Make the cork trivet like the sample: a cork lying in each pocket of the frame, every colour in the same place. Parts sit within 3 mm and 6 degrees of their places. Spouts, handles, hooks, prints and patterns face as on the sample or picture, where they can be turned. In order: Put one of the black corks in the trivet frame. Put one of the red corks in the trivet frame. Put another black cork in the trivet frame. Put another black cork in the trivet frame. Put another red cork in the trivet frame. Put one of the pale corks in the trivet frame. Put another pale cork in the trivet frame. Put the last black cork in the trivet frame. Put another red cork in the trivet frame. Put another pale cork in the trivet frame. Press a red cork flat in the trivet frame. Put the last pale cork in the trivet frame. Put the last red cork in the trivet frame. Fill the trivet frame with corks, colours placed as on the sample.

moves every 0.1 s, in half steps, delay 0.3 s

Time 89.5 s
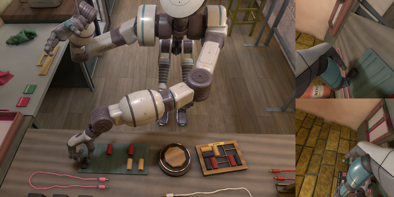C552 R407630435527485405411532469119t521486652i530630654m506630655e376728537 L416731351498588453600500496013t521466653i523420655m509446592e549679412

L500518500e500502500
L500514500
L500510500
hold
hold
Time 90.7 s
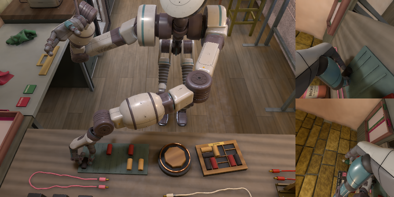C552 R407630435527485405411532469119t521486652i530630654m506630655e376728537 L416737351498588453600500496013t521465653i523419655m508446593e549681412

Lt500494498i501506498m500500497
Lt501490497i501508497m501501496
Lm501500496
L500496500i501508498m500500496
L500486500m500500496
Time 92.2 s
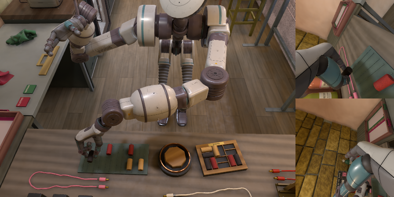C552 R407630435527484405411532469119t521486652i530630654m506630655e376728537 L427721352497588452600501497007t522462653i523423655m509446581e566671407

L614494508502496504500e620500501
L616496506502498504500e620504507
L618498507502496504500e620504513
L618500507502496504500e617506518
L616500508502496504500e615506524
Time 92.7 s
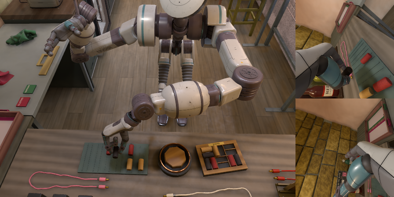C552 R407630435528484405411532469119t521486652i530630654m506630655e376728537 L459716354495588452600507501008t522462653i523423655m509445579e598669405

L616502508502496504500e615510530
L616502506500496504500e609512534
L616502506500496504500e607508540
L616502506
L616500508502496504500
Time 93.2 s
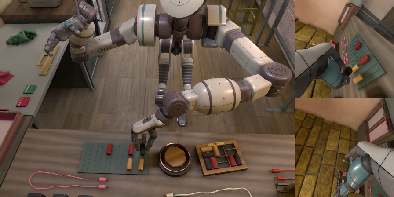C552 R407630435528484405411532469119t521486652i530630654m506630655e376728537 L488715357492587452599511504008t522462653i523423655m509445579e628671410

L616504508502496504500e600514556
L616504506502496504500e598508562
L616506506500496504500e597512568
L616508508500496504500e591512572
L616512508502496504500e587512575
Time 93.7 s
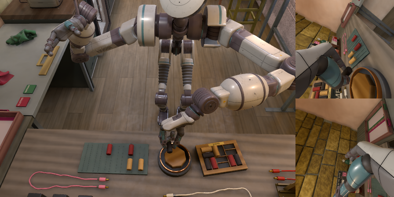C552 R407630435528484405411532469119t521486652i530630654m506630655e376728537 L518715359490587452599515507008t522462653i523423655m509445579e655674423

L614508506502496504500
L614518506502496504500
L614522506500496504500
L606528506500496504500e559516576
L592530506e549512568
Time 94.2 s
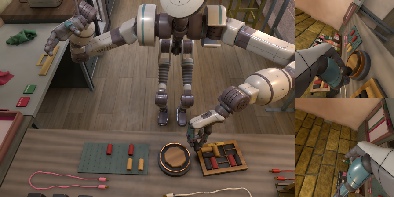C552 R407630435528485405411532469119t521486652i530630654m506630655e376728537 L547717361488586451598519510008t522462653i523423655m509445579e679677441

L572532505502498502500e536510553
L554532504502498502500
L538526501
L524520501
L512510500
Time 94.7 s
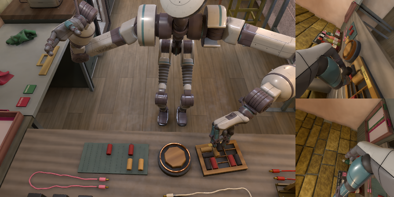C552 R407630435527484405411532469119t521486652i530630654m506630655e376728537 L572724363486586451597523513008t522462653i523423655m509445579e693681460

hold
hold
hold
L498506500500498500500
L496512502
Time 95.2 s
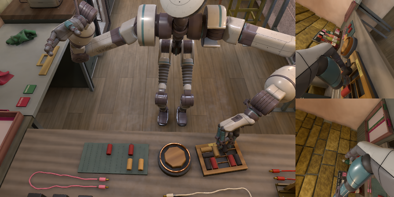C552 R407630435527485405411532469119t521486652i530630654m506630655e376728537 L577728363486586451596523513008t522462653i523423655m509445579e696683465

L496518502
L498516500
L500512500
L500508500
hold
hold
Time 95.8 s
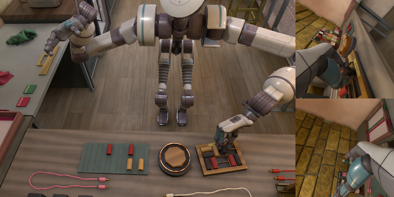C552 R407630435527485405411532469119t521486652i530630654m506630655e376728537 L577731364486586451596523514008t522462653i523423655m509445579e696684464

hold
Lt501496499i501504499
Lt501500500i500501500
Lt500501500i500499500
hold
Lt500501500i500499500
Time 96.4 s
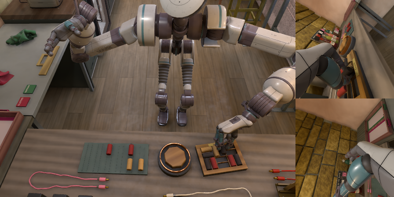C552 R407630435527485405411532469119t521486652i530630654m506630655e376728537 L577732364486586451596523514008t522462653i524423655m509445579e696684464

Li500499500
Lt500501500i500498500
Li500499500
L500496500i500498500m500500502
L500486500m500501507
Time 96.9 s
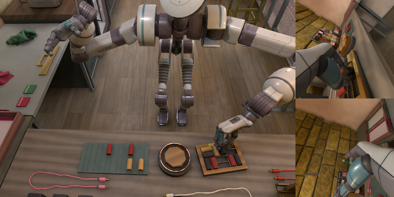C552 R407630435527485405411532469119t521486652i530630654m506630655e376728537 L577732364486586451596523514011t522464653i523421655m509445579e696684464

L492472500t500501500m500502509
L482460501m500501509
L458458500500502498500m500502505e481482469
L432468501500504496500m500500503e470480451
L408480502500506494500m500499503e455484432
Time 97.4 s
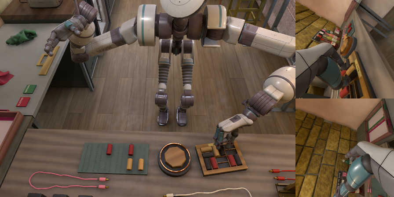C552 R407630435527485405411532469119t521486652i530630654m506630655e376728537 L576728364486586451596523514012t522464653i523418655m509446586e696684464

L394490502502506494500m500499502e443488422
L388490502500506494500m500499502e433488417
L388496504500504492500e429486419
L388494504500504492500e423484421
L386496504500506494500e417488423
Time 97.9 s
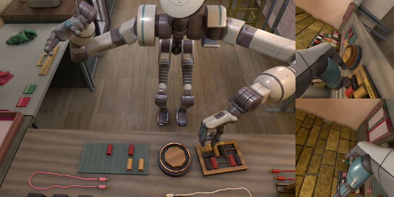C552 R407630435527485405411532469119t521486652i530630654m506630655e376727537 L556722364488587452598519511012t522465653i523418655m509446592e687680450

L386500504500506494500e415492427
L388500504500506494500e409492430
L388498502500506494500e408488436
L388500504500506494500e402486440
L388502504500506494500e396488444
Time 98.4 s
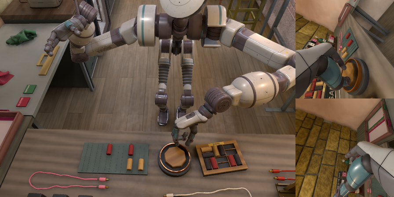C552 R407630435527485405411532469119t521486652i530630654m506630655e376727537 L527721364492588453599513506012t522465653i523418655m509446592e666676430

L388504504500506492500e398490450
L390508504498506492500e396490456
L390510504498506494500e389494460
L396512504500506494500e399496468
L406516502500504494500e405500474
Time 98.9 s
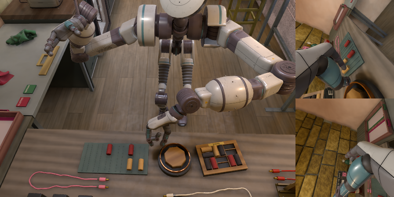C552 R407630435527485405411532469119t521486652i530630654m506630655e376727537 L499722365495589454600506501012t522465653i523418655m509446592e640673415

L424516501500504496500e425500483
L442520502
L462514501498502500500
L476514501498502498500
L488508500
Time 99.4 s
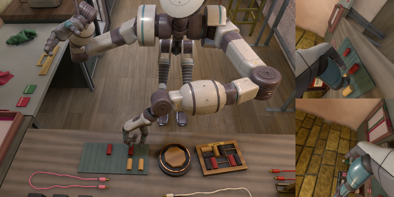C552 R407630435527485405411532469119t521486652i530630654m506630655e376727537 L476725366498589455600500497012t522465653i523418655m509446592e615672407

hold
hold
hold
L500514504
L500530506
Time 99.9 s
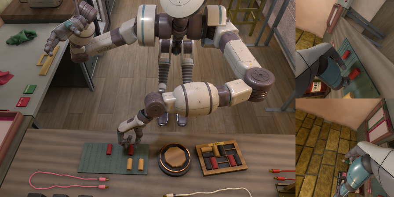C552 R407630435527485405411532469119t521486652i530630654m506630655e376728537 L470728366499589454600499496012t522465653i523418655m509446592e608673406

L500540504
L500534500
L500526500e502510500
L500518500
hold
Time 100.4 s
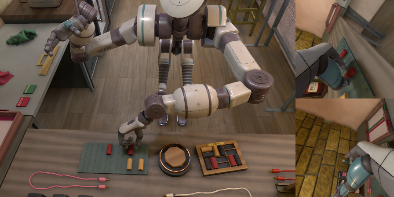C552 R407630435527485405411532469119t521486652i530630654m506630655e376728537 L470734366499589454600499496012t522465653i523418655m509446592e608676405

hold
hold
L500500500i500502500
Lt500497501i500505500
Li500505500
Lt500496500i501505500
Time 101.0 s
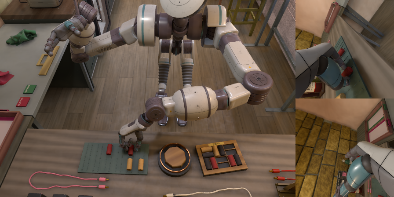C552 R407630435527485405411532469119t521486652i530630654m506630655e376728537 L470737366499589454600499496012t522465653i523418655m509446592e608678405

Lt500499500i500501500
Lt500496499i501504499
Lt500493498i501508498m500500497
Lt500490497i501510497m500501496
L500498500
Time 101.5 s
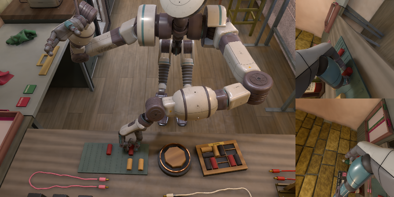C552 R407630435527485405411532469119t521486652i530630654m506630655e376728537 L470737366499589454600499496009t522463654i524422655m509446592e608678405

L500490500t501490498i502510497m500500496
L500478500m500500496
L504460500502498500500m500500496
L512446498502492500500m500500496
L528438497502482498500e514458505
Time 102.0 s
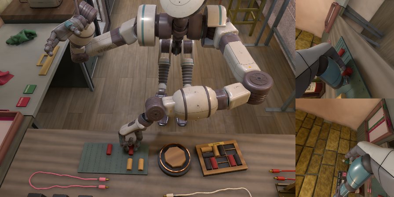C552 R407630435527485405411532469119t521486652i530630654m506630655e376728537 L470736366499589454600499496006t521462653i524424655m509447588e608678405

L546440494502472498500m500500496e522452507
L562450490502464496500e532454509
L575462487502462496500t502490497m500499497e538464511
L581472487504460496500e544466514
L583480485504460496500
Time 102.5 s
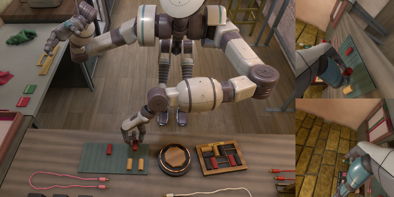C552 R407630435527484405411532469119t521486652i530630654m506630655e376728537 L477722366506590456599499511007t521462653i524424655m509446582e612670406

L583490487504460496500i500509498m500499499
L583490485502460496500
L583494485502460496500e536482513
L583496485504460494500e534478513
L583496485504460494500e530480513
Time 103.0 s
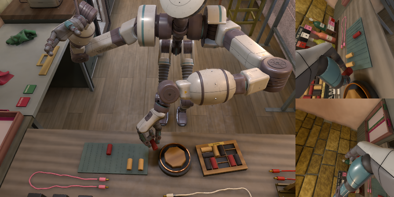C552 R407630435527484405411532469119t521486652i530630654m506630655e376728537 L497716363521590463591496541007t522462653i524424655m509445580e622662410

L583500485504460494500e532486513
L585500483502460496500e530488513
L585500483502460496500
L585500483504460494500
L585504485504462494500
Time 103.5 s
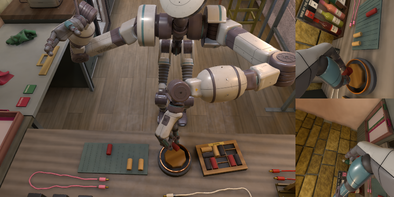C552 R407630435527485405411532469119t521486652i530630654m506630655e376728537 L519715360535590475571492570007t522461653i523423655m509444579e631659413

L585506483504462494500e524496511
L585510483504460496500e526492513
L583512483504460496500
L585516483504460494500
L583520483502460494500
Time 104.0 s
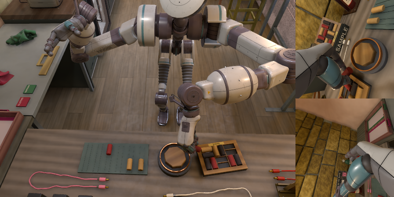C552 R407630435527485405411532469119t521486652i530630654m506630655e376728537 L543716356544589493539487591007t522461653i523423655m509444579e639658417

L581526483502462496500e522510509
L571532485502466496500e516508507
L560530488502470496500
L546530492502474496500
L534524493502480496500
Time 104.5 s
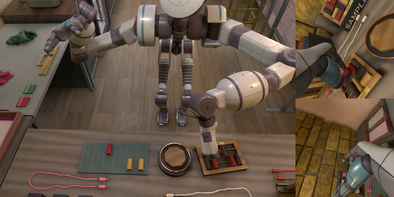C552 R407630435527485405411532469119t521486652i530630654m506630655e376728537 L565721353546588512505484599007t522461653i523423655m509444579e646660419

L520516495502488498500
L512510496500494498500
hold
hold
L498500500500500500500
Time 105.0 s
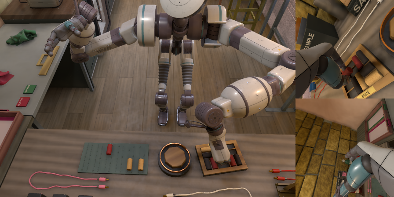C552 R407630435527485405411532469119t521486652i530630654m506630655e376728537 L574727351544587521487482598007t522461653i523423655m509444579e648663420

hold
L500502500
L498508498
L496516496500502500500t501491498i502510497
L496522496
L498522498
L500516500
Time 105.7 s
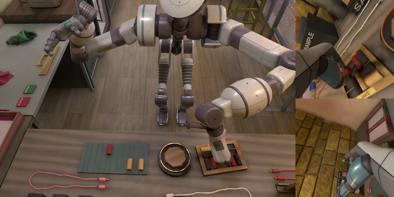C552 R407630435527485405411532469119t521486652i530630654m506630655e376728537 L575728351545587521486483598007t522461653i523423655m509444579e648663419

L500510500
hold
hold
hold
Lt500495499i500505499
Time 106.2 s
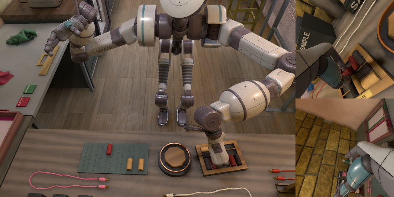C552 R407630435527485405411532469119t521486652i530630654m506630655e376728537 L574732350545587521487483598008t522462653i524424655m509444579e647666419

Lt500499500i500501500
Lt500501500i500499500
hold
Lt500501500i500499500
Lt500501500i500499500
Lt501504500i500496500
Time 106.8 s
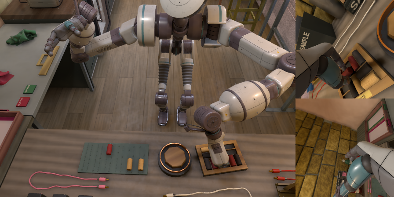C552 R407630435527485405411532469119t521486652i530630654m506630655e376728537 L574732350545587521487483598009t522463654i524423655m509444579e647666419

hold
Lt500502500i499497500m500501504
Lt499499500m500501508
L500496500m500502509e496488500
L500486500m500502506e500486502
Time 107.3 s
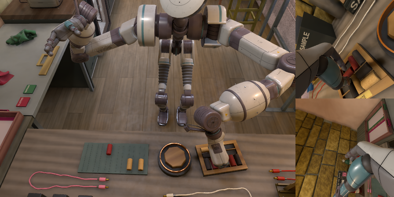C552 R407630435527485405411532469119t521486652i530630654m506630655e376728537 L574732350545587521487483598015t522467654i524419655m509444579e647666419

L496470500500504500500m500501504e498480502
L488456502500508500500m500500503
L474446501498516502500
L458450502498526502500m499499502
L444458502498532502500m499499502
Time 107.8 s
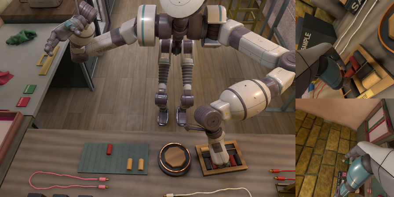C552 R407630435527485405411532469119t521486652i530630654m506630655e376728537 L574731350545587521487483598013t521466654i523418655m509447588e647663419

L434466501498536502500
L428474501496538504500m500499502e480486493
L426480501496538504500e482490493
L426484503496538504500e482492493
L426492503498540504500e480500491
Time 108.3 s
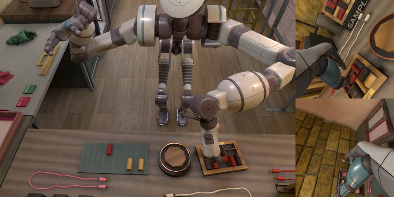C552 R407630435527485405411532469119t521486652i530630654m506630655e376728537 L563718350547588509511484598013t521466654i523418655m508446592e644659419

L426494501498540504500e480500491
L426494499498538504500
L426496501496538506500
L428500503496540506500
L430500501498540504500e480510491
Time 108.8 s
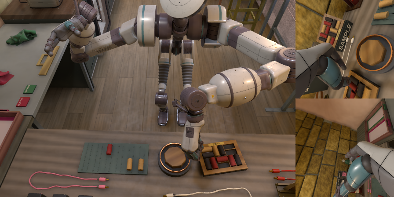C552 R407630435527485405411532469119t521486652i530630654m506630655e376728537 L543715350545589490544487589014t521466654i523418655m508445593e639657416

L428500499498538504500e480504491
L426502499496538504500
L428504499496540506500
L428508499498540506500
L430510499498538504500
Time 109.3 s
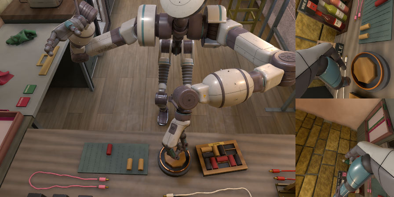C552 R407630435527485405411532469119t521486652i530630654m506630655e376728537 L524714349536590474572491569014t521466654i523418655m508445593e633659414

L430514499496538504500e474518489
L432520499496540504500e472520489
L434526499498540504500e474528489
L436530498498538506500e474536489
L442538498498536506500e474540489
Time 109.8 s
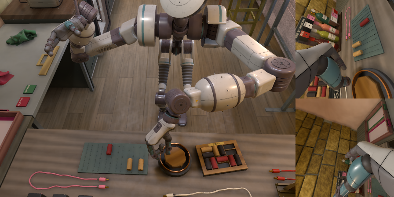C552 R407630435527485405411532469119t521486652i530630654m506630655e376727537 L505716349522589461591495541014t521466654i523418655m508445593e626664410

L452536496496534504500e476534491
L462534501498528502500
L470526499498522502500
L480520499498514502500
L488514500500510502500
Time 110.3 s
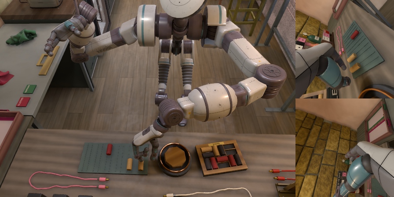C552 R407630435527485405411532469119t521486652i530630654m506630655e376728537 L488724348506589455600498508014t521466654i523418655m508445593e619671408

L494506500500506502500
hold
hold
hold
L498514502
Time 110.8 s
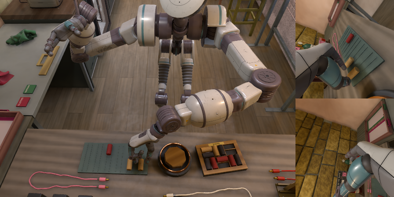C552 R407630435527485405411532469119t521486652i530630654m506630655e376728537 L483728348499589454600499496014t521466654i523418655m508445593e616676407

L494528504
L494538502
L498534500e500512500
L500526500
L502516500
L500508500
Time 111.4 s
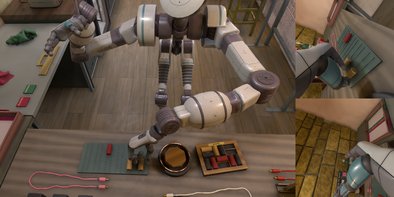C552 R407630435527485405411532469119t521486652i530630654m506630655e376728537 L482733348498589454600500495014t521466654i523418655m508445593e615679407

L500504500
hold
hold
Lt500497500i500503500
Lt500494500i501507500
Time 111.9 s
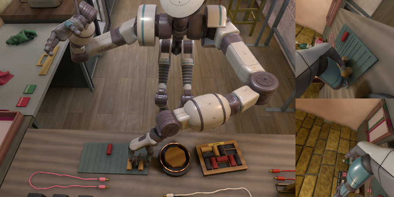C552 R407630435527485405411532469119t521486652i530630654m506630655e376728537 L482737348498589454600500495014t521466654i523418655m508445593e615680407

hold
Lt500494500i501507500
Lt500496499i500504499m500500499
Lt501493497i501508497m500500497
L502500498t501490496i502510496m500501496
L500490500m500500496
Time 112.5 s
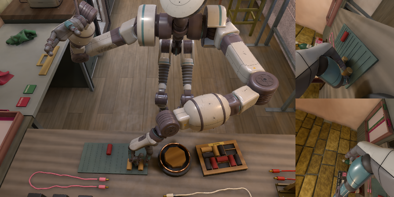C552 R407630435527485405411532469119t521486652i530630654m506630655e376728537 L482737348498589453600500495008t521462654i524422656m508445593e615680407

L500478500t501489497i501510497m500500496
L504460500500496500500m500500496
L510448500500490500500t501489498m500500496
L524440499502480498500e512454504
L538442499502472496500m500500496e518450507
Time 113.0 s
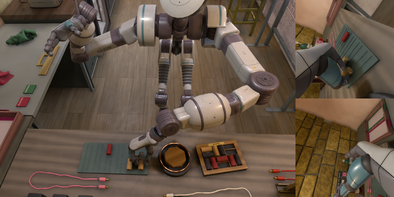C552 R407630435527485405411532469119t521486652i530630654m506630655e376728537 L482736348498589453600500495007t521462653i524424655m508446589e615680407

L554450498504466496500e530450511
L564462496504462496500m500500496
L570470495502460496500
L572480497502460496500m500499497
L574484495504460496500e534474513
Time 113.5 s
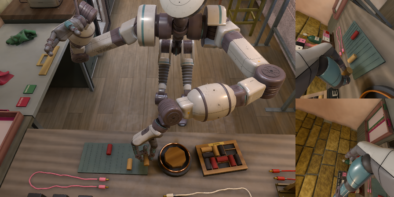C552 R407630435527484405411532469119t521486652i530630654m506630655e376728537 L490722348508589456599498514007t521462653i524424655m509445583e619670408

L574490495504460496500e532476513
L574492495504460496500e530478513
L574496495502462496500e526486511
L574496493502462496500e524484511
L574500493504460494500e522486511
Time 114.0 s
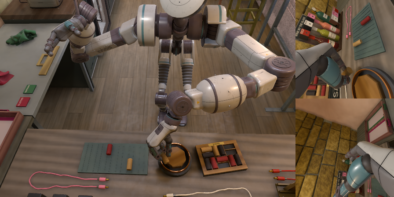C552 R407630435527485405411532469119t521486652i530630654m506630655e376728537 L510716347525590464588495548008t521462653i524424655m509444579e628663411

L574498493504460494500e522486511
L576500493504460496500e522488511
L576502493504460496500
L576504493504460496500
L574508493504462494500
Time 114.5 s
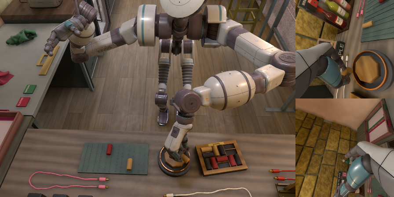C552 R407630435527485405411532469119t521486652i530630654m506630655e376728537 L530715346538590477566491575008t521462653i524424655m509444579e635659414

L574508493502462494500e518496509
L576512491502460494500e516494509
L576516493502460496500e516502507
L572524493504460496500e512506504
L570526493504462496500
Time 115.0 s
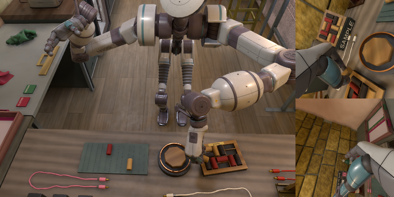C552 R407630435527485405411532469119t521486652i530630654m506630655e376728537 L548716345545589493539487591008t521462653i524424655m509444579e641659417

L562532492504466496500
L552532494502470496500
L540526496502476496500
L530522497502480496500
L518516499502488498500
